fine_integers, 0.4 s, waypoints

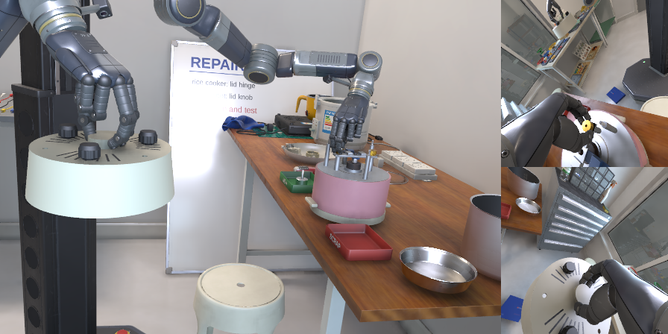R 409 -267 306, 0 0 -100, 99 15 0, 32, tips 14 23 124, 23 70 125, 6 71 125, -10 43 56, -22 42 51. L 446 458 187, 0 1 -100, -12 99 1, 15, tips 15 -32 124, 24 -62 125, 7 -62 125, -10 -40 63, -21 -39 57. Base. Camera 927 -674 460, -53 80 -28, 81 58 9
40866,-26702,30599,-20525,-23763,33,3180,1403,2345,12396,2306,6955,12508,579,7095,12518,-998,4296,5574,-2177,4158,5085,44612,45759,18706,1889,-31344,-85,1543,1524,-3189,12419,2368,-6234,12463,672,-6230,12523,-985,-4028,6254,-2088,-3927,5662,0,0,0

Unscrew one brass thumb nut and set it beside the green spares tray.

40828,-26721,30655,-20525,-23763,20,1725,1687,4953,11601,2222,5578,12124,612,5757,12050,-1038,4257,5573,-2108,4070,5159,44386,45757,18627,12211,-28923,-81,38,1520,-4167,12124,2299,-5839,12337,555,-5620,12332,-982,-4081,5848,-2086,-3977,5360,1,-6,-7
